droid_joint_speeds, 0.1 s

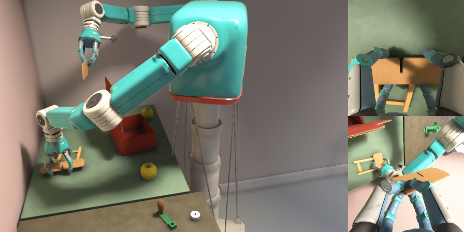R joints 83 16 -57 77 99 -66 5, 435 149 392, -12 66 -74, 45 70 56, 1, tips 0 -7 122, 7 0 123, 0 8 123, -7 0 123. L joints 46 33 -54 55 60 -73 -80, 526 296 24, 0 -1 -100, 28 96 -1, 80, tips 0 47 123, 46 0 123, 0 -46 123, -46 0 123. Torso joints 563. Base. Camera -93 1146 733, 18 -87 -46, -98 -20 0

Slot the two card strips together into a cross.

[0.00, 0.00, 0.00, 0.00, 0.00, 0.00, 0.00, 1.00, 0.000, 0.000, 0.000, 0.000, 0.000, 0.000, 0.000, 0.000, 0.000, 0.000, 0.000, 0.000, 0.01, 0.21, 0.06, 0.46, 0.02, -0.26, 0.29, 0.49, 0.000, 0.000, 0.000, 0.000, 0.000, 0.000, 0.000, 0.000, 0.000, 0.000, 0.000, 0.000, 0.000, 0.000, 0.000, 0.00]
